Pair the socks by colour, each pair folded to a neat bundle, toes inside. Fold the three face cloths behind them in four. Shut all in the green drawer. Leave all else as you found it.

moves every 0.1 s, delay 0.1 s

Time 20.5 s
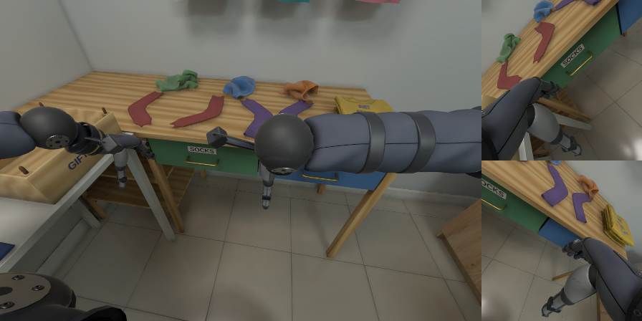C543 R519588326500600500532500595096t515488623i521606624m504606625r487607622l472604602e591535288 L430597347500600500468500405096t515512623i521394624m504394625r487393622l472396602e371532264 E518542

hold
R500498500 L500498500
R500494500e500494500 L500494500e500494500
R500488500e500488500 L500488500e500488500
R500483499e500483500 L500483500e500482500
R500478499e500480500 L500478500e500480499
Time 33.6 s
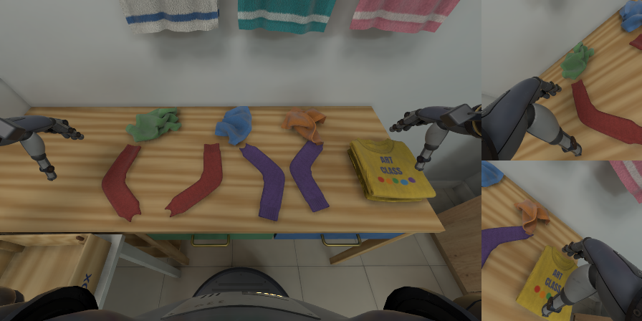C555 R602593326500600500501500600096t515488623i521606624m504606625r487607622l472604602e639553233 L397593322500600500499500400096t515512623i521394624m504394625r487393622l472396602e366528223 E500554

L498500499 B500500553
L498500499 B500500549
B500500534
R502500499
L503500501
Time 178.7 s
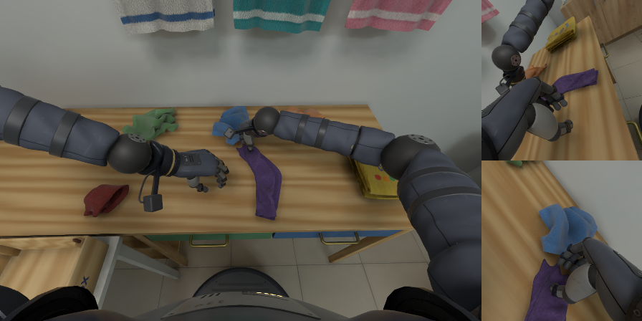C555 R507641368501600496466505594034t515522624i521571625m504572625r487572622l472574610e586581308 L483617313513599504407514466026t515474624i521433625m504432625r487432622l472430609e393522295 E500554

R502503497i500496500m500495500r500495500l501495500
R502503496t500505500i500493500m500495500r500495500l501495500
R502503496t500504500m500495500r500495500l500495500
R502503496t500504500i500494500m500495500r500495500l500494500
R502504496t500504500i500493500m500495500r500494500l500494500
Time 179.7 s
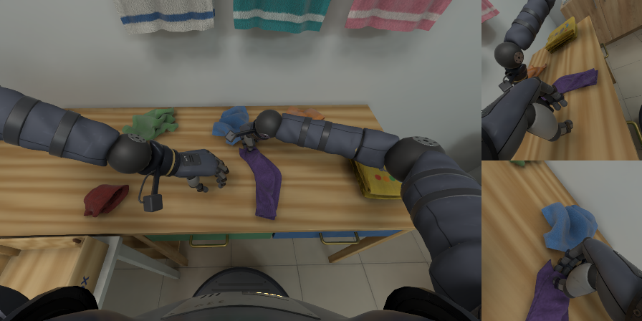C555 R508641365501600496466504594005t515535624i521556626m504556626r487554622l472557610e588582307 L483617313513599504407514466026t515474624i521433625m504432625r487432622l472430609e393522295 E500554

R501505497t500504500i500492498m500494500r500494500l500494499
Rt500506500i500495499m500494500l500495500
Rt500503499i500495498m500498499
Rt502515495i499489496m500495497
Rt503526489i498482492m501492495
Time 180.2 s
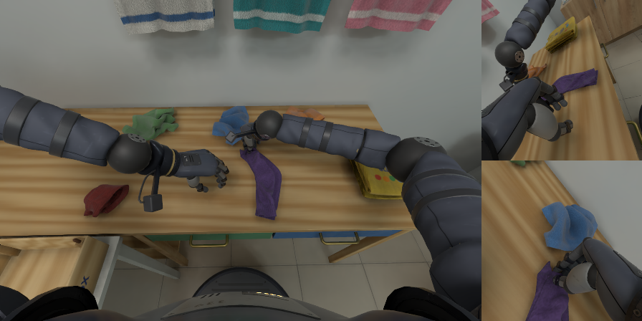C555 R508641364501600496466504594001t515537625i522553626m504552626r487547622l472549610e588582307 L483617313513599504407514466026t515474624i521433625m504432625r487432622l472430609e393522295 E500554

R501504499t504533485i497478491m501490495
Ri498478490
hold
hold
hold
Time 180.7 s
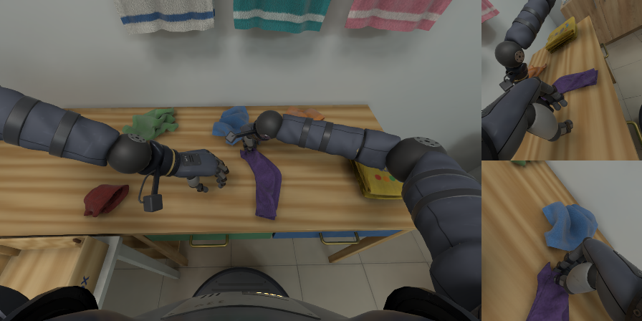C555 R508641364501600496466505594000t514539625i522553626m503551626r487547622l472549609e588582307 L483617313513599504407514466026t515474624i521433625m504432625r487432622l472430609e393522295 E500554

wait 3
R501500500501500500500
R502499499
R502495498502500501500
R502491496504500501500
R503489496505500502500
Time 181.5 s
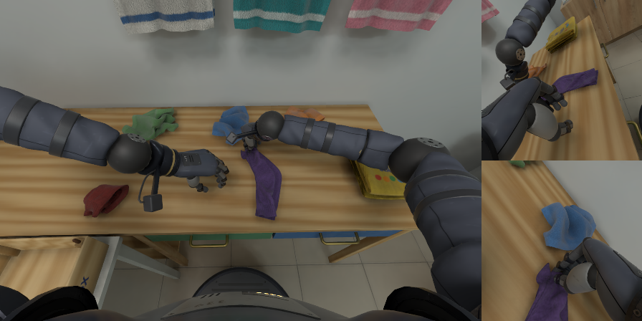C555 R509639363501600499466501594000t514539625i522552626m503551626r487547622l472549609e590581306 L483617313513599504407514466026t515474624i521433625m504432625r487432622l472430609e393522294 E500554

R503489495505500502500
R503490494506500502500
R503492493508500503500
R505493491511500504500
R507493488512500505500
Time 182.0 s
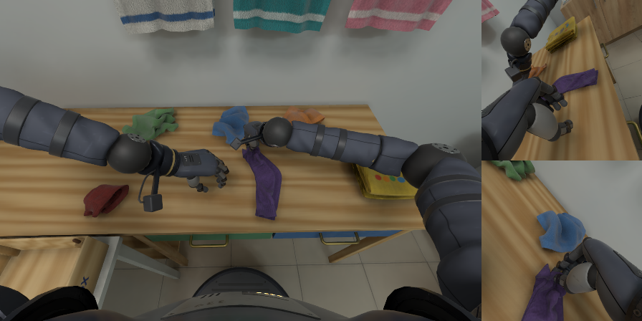C555 R511634360496599513466486593000t514539625i522553626m503551626r487547622l472549609e597583301 L483617313513599504407514466026t515474624i521433625m504432625r487432622l472430609e393522294 E500554

R507494487512500505500
R506495488512500504500
R504496491510500503500
R502497494506500503500
R501499497503500502500
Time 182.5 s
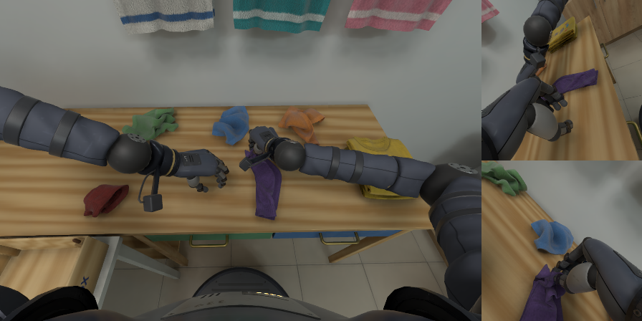C555 R513631355489594531468467589000t514539625i522553626m503551626r487547622l472549609e604588294 L483617313513599504407514466026t515474624i521433625m504432625r487432622l472430609e393522295 E500554

hold
hold
hold
hold
R501498499502500500500e502497500
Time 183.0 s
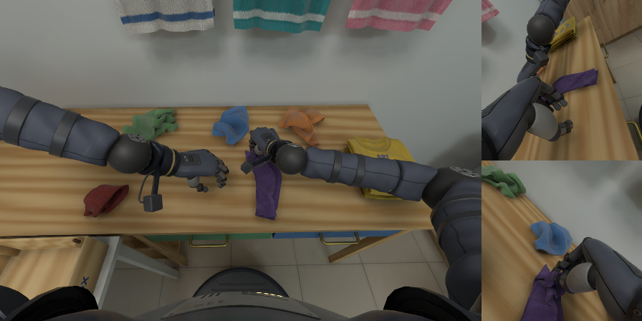C555 R513631355488594532468466588000t514539624i522553626m503551626r487547622l472549609e604588293 L483617313513599504407514466026t515474624i521433625m504432625r487432622l472430609e393522294 E500554

R502495497504500501500
R503493493506500502500
R504493491508500503500
R504493490509500503500
R504495490509500503500
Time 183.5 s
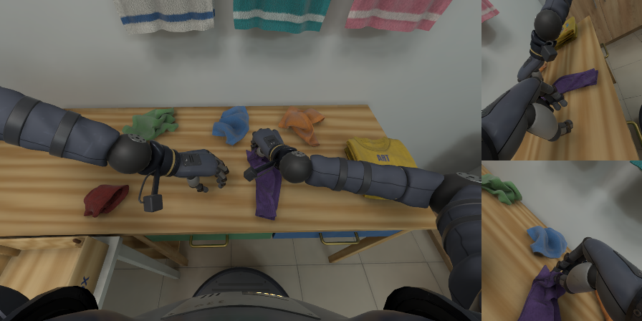C555 R514628352485589543469454584000t514540624i522553626m503551626r487547622l472549609e608590289 L483617313513599504407514466026t515474624i521433625m504432625r487432622l472430609e393522295 E500554

R505499489508500503500
R505501488507499503500
R506503487506500503500
R507504487506500502500
R507505487506500502500
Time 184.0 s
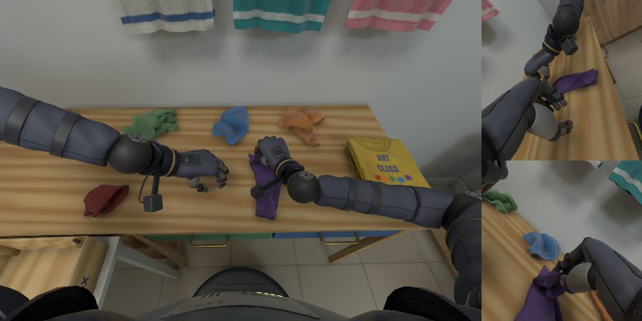C555 R517628346481582554471443577000t514540624i522553626m503551626r487547622l472549609e612595280 L483617313513599504407514466026t515474624i521433625m504432625r487432622l472430609e393522295 E500554

R505505488505500502500
R505507489505500502500
R505508490505500502500e505504489
R505510490504500502500
R504510491504500502500
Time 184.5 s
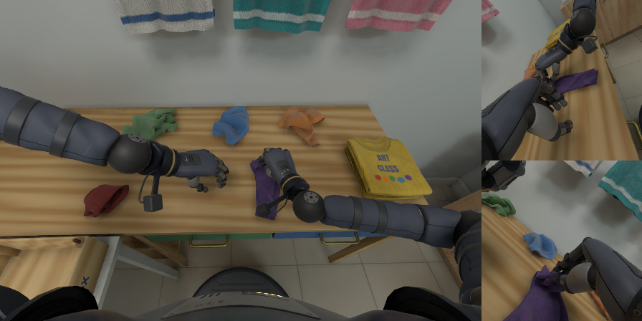C555 R520631341478576561474435571000t514540624i522553626m503551626r487547622l472549609e615597274 L483617313513599504407514466026t515474624i521433625m504432625r487432622l472430609e393522295 E500554

R504511491504500501500
R504511492503500501500
R502508495502500501500
R501505497
R500503498501500500500
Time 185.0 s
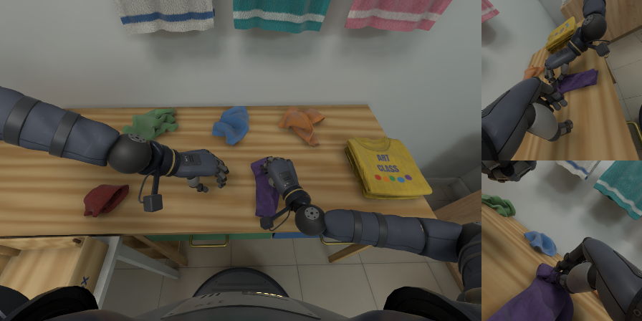C555 R521636337476572565475431568000t514540624i522553626m503551626r487547622l472549609e615600269 L483617313513599504407514466026t515474624i521433625m504432625r487432622l472430609e393522295 E500554

hold
R500500500
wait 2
Rt504526488i497481492m501492495r500501500l500502500
R501499500t502512495i499493497m501501498r500507500l499508501
R501498499t501495499i499508500m501509498r499516500l499514501
R500498499t501488500i499512500m501513499r500513500l500514500
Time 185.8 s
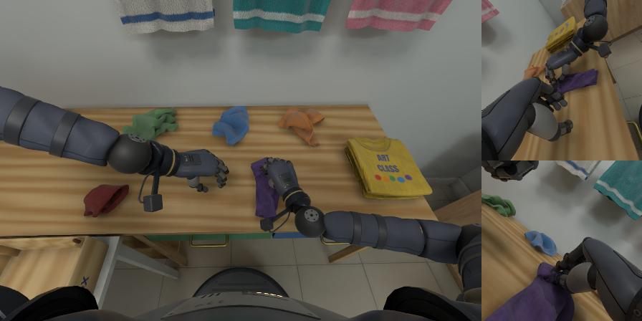C555 R522636337477572565475431568000t514540624i523554627m504554626r487551622l471554610e616600269 L483617313513599504407514466026t515474624i521433625m504432625r487432622l472430609e393522295 E500554

R500498499500500501500t501486501i498514500m500512500r501507499
R500497499t500491501i499507499m500506501r501506500l501506499
R501496498499500500500t500497500i499501499
R502495497
R502493496498500499500
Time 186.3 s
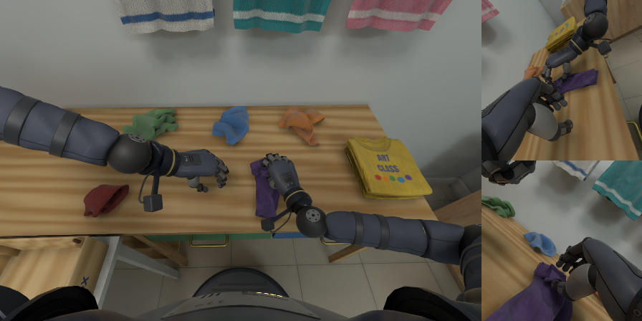C555 R522634336476572565475431568023t515528624i521566626m504566626r488566622l472567609e617599268 L483617313513599504407514466026t515474624i521433625m504432625r487432622l472430609e393522295 E500554

R502493496497501499500
R501492495496501499500
R501493494496501498500
R500491493494502498500
R500490492492503498500
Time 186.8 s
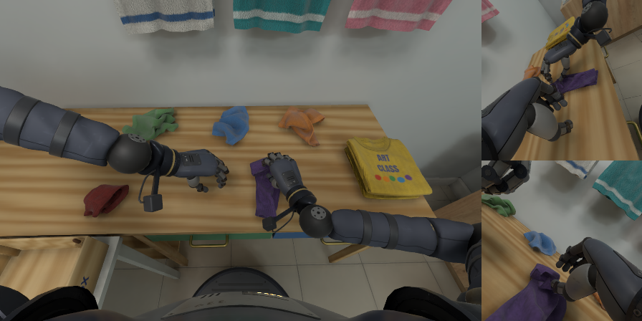C555 R523631333479577560475436573022t515528624i521565625m504566626r488566622l472568609e618597269 L483617313513599504407514466026t515474624i521433625m504432625r487432622l472430609e393522295 E500554

R499489491489504497500
R499489490487505496500e493496516
R499490490487506496500e491497518
R499491490488505496500
R499493492490504497500
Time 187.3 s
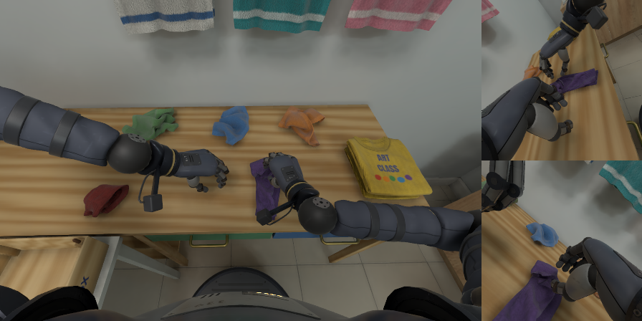C555 R523626328488589544479454586022t515528624i521565625m504566626r488566622l472568609e614595276 L483617313513599504407514466026t515474624i521433625m504432625r487432622l472430609e393522295 E500554

R500495494493503497500
hold
R500499499499500500500
hold
R500500500
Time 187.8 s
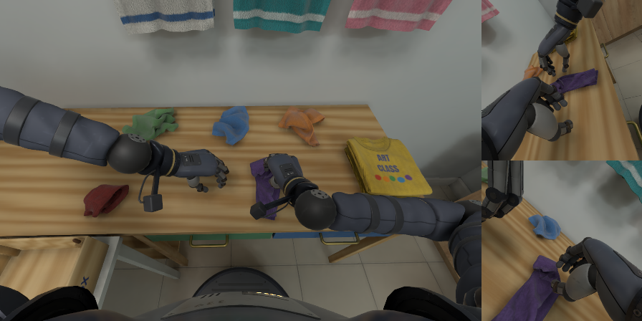C555 R523624325492593537480462591022t515528624i521565625m504566626r488566622l472568609e613595279 L483617313513599504407514466026t515474624i521433625m504432625r487432622l472430609e393522295 E500554

hold
hold
R499501498498501499500t500492500i500509500m500508500r500509500l500509500
R499502495497502499500t500491500m500509500
R498504492495502499500
R498505488493503499500
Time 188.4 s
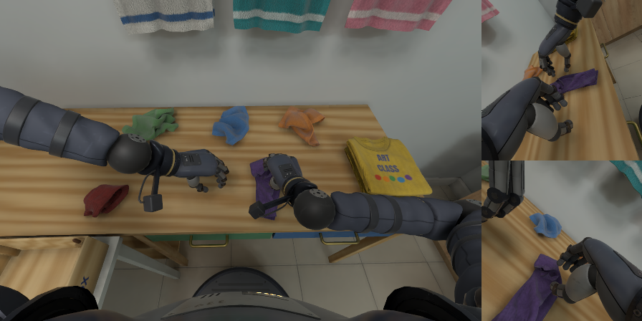C555 R522625324493594534482465592037t515521624i521573626m504573626r488574622l472575609e611597280 L483617313513599504407514466026t515474624i521433625m504432625r487432622l472430609e393522295 E500554

R498506486491504498500
R497507485491505498500
R497507485492505498500
R497507485492504499500
R497507485493504499500e490507503
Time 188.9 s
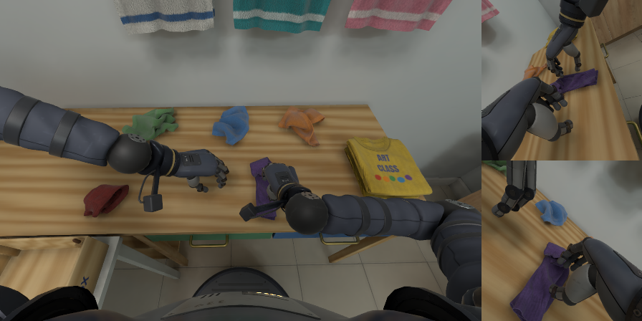C555 R521629316498598520488480597040t515519624i521574626m504575626r488575622l472576609e605602281 L483617313513599504407514466026t515474624i521433625m504432625r487432622l472430609e393522294 E500554

R498507484494504499500e490507502
R497507483495504499500e490509500
R497508483495505499500e489512499
R497508485495504500500
R498507486495504500500 L500500500
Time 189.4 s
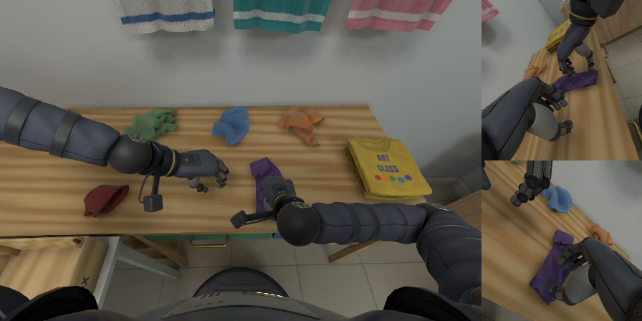C555 R520633307500600510496490599040t515519624i521574626m504575626r488575622l472576609e600606281 L483617313513599504407514466026t515474624i521433625m504432625r487432622l472430609e393522295 E500554

R499505489497503500500
R499504493498502500500
R500502496
R500500499
hold
